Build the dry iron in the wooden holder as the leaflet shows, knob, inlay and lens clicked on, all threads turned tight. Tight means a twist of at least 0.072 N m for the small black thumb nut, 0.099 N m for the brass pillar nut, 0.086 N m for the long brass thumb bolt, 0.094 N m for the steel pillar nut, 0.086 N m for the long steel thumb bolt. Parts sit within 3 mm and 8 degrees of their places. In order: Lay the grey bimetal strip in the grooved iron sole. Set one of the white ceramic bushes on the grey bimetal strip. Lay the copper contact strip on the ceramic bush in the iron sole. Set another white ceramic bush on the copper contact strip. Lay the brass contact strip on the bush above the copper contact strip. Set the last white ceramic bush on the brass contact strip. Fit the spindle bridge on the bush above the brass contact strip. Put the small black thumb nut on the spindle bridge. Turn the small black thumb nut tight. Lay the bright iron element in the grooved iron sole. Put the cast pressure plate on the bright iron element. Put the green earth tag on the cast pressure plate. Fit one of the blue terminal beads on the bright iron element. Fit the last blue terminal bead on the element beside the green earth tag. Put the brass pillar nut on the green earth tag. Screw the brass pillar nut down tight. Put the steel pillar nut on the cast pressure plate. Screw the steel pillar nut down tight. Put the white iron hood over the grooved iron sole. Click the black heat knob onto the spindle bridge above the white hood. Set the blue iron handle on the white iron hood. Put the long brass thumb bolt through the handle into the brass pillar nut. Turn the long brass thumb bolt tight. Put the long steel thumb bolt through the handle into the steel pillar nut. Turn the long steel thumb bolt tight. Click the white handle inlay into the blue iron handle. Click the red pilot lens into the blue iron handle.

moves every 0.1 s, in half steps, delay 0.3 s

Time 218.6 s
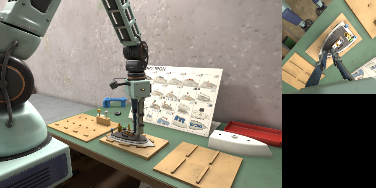C514 R494574422500600500460500592020e462437375

hold
hold
R500500500500506500500
R500500500500536500500
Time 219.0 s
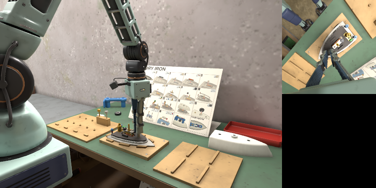C514 R494574422500600500460500592012e462437375

R500500500500570500500
R500500500500594500500
R500500500500608500500
R500500500500614500500
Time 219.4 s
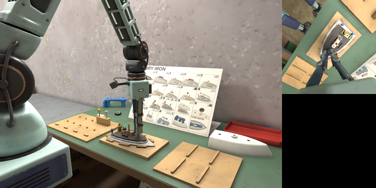C514 R494574422500600500479500598011e462437376

R500500500500614500500e477498524
R500500500500614500500
R500500502500616500500
R500500502500616500500
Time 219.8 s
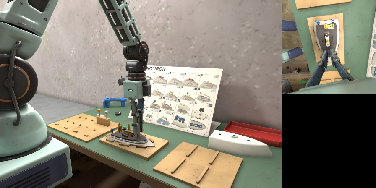C514 R494574422500600500557500582011e458436380

R500500502500616500500
R500500502500616500500
R500500502500614500500
R500500502500614500500
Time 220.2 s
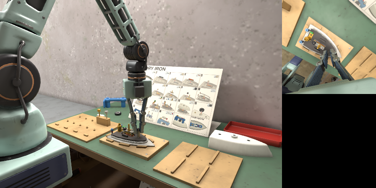C514 R494574422500600500600500508011e453436384

R500500502500616500500
R500500502500614500500e475506525
R502500502500616500500
R502500502500616500500
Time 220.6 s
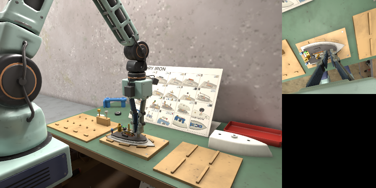C514 R494574422499600500570500428011e449437388

R502500500500616498500
R500500500500616498500
R500500500500616500500
R500500500500614500500
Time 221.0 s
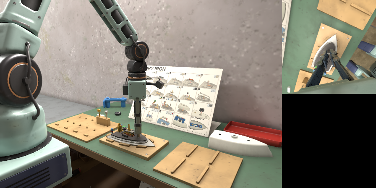C514 R494574422499600500489500401011e444438393

R500500500500614500500
R500500500498616500500e468520537
R500500500498614500500
R500500500500602500500
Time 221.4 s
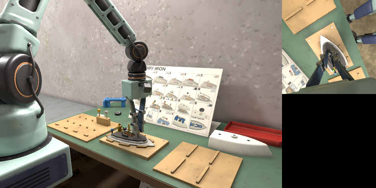C514 R494574422499600501416500446011e439440399

R500500500500584500500
R500500500498548500500
R500500500498516500500
hold
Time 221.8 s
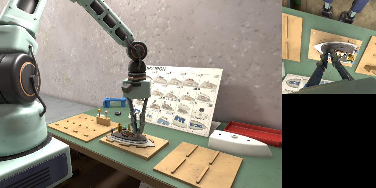C514 R494574422499600501401499516011e433444405

hold
R500500500500500498510
R500500500500500498508
hold
hold
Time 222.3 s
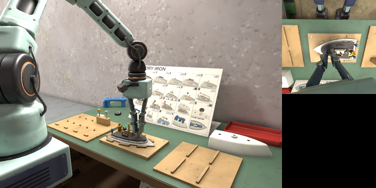C514 R494574422499600500407499537011e431445408

R500500500500480500500
R500500500500446500500
R500500500500416502500
R500500500500396502500
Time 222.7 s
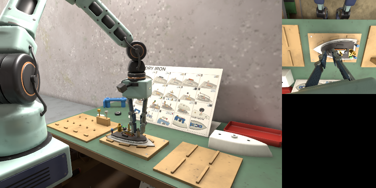C514 R494574423500600500407500537022e430445407

R500500500500388500500
R500500500500386500500
R500500500500384500500e523488474
R500500500500384500500
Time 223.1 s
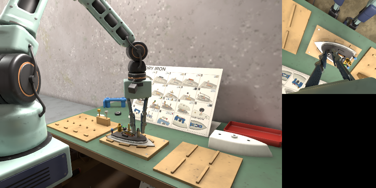C514 R494575423499600500402499479019e436442403

R498498500500386500500
R500498500500386500500
R502500500500384502500
R500500500500384502500
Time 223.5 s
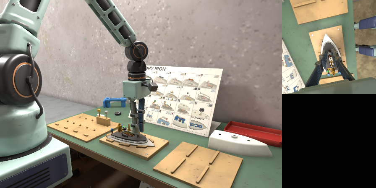C514 R494575422500600500453500412019e441439397

R500500500500386500500
R500500498500384500500
R500500500500386500500
R500500500500386500500
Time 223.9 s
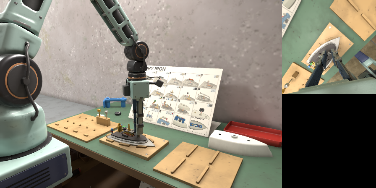C514 R494574423500600500538500408019e447438391

R498500500500384500500
R500500500500384502500e518498486
R500500500500386502500
R500502500500386500500
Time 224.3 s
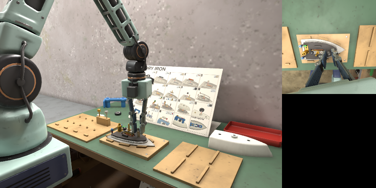C514 R494574422500600500596500471019e451437386

R500500498500384500500
R500500500500384500500
R500500500500386500500
R500500500500386500500
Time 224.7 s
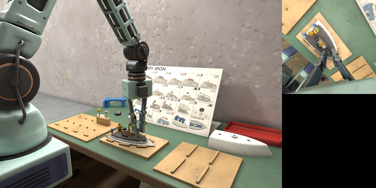C514 R494575422500600500583500555019e455436383

R500500500500392500500
R500500500500406500500
R500500500500434500480
R500500500500468500500
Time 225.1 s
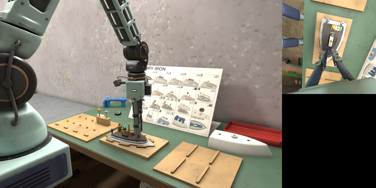C514 R494574422500600500509500600019e460436378

hold
hold
hold
hold
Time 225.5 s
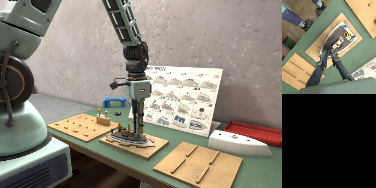C514 R494574422500600500460500592013e463437376

R500500500500520500500
R500500500502554500500
R500500500500584500500
R500500500500604500500
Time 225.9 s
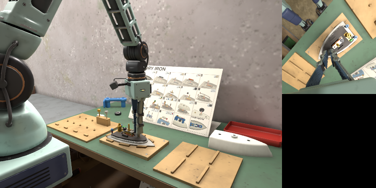C514 R494574422500600500460500592011e463437376

R500500500500612500500e475498523
R500500500500614500500
R500500500500616500500
R500500500500616500500
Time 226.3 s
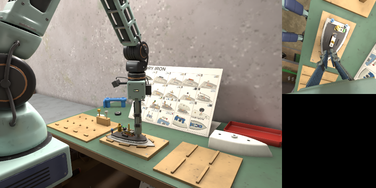C514 R494574422500600500506500600011e460436378

R500500500500614500500
R500500500500616500500
R500500502500616500500
R500500502500616500500
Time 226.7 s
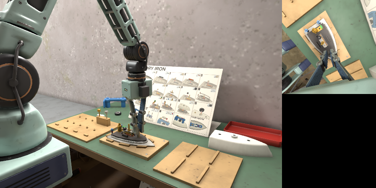C514 R494575422500600500587500550011e455436383

R500500502500616500500
R500500500500614500500
R500500500500616500500
R500500500500616500500e475506527
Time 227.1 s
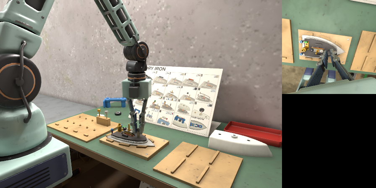C514 R494575422500600500593500464011e451437387

R500500500500616500500
R500500500500614500500
R500500500500616500500
R500500500500616500500
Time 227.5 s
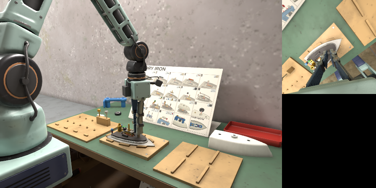C514 R494575422500600500532500405011e446438392

R500500500500616500500
R500500500500614500500
R500500500500614500500
R500500500498614500500e466522536
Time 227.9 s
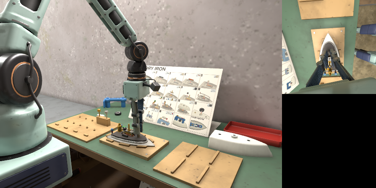C514 R494575422499600501447500415011e441439397

R500500500498608500500
R500500500500596500500
R500500500500568500500
R500500500498530500500
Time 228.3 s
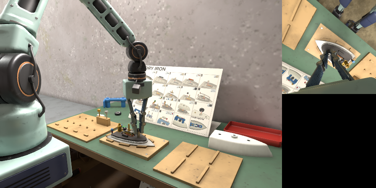C514 R494575422499600501403500476011e435443403

hold
hold
R500500500500500498510
R500500500500500498507
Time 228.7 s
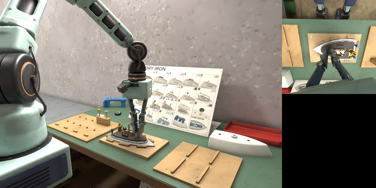C514 R494575422499600501407499537011e431446408

hold
hold
R500500500500494500500
R500500500500464500500
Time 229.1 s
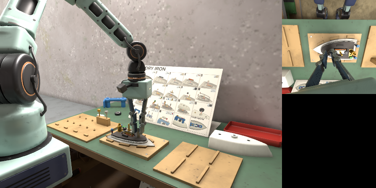C514 R494575422500600500407500537020e430446408

R500498500500430500500
R500498500500406502500
R500500500500390502500
R500500500500386500500
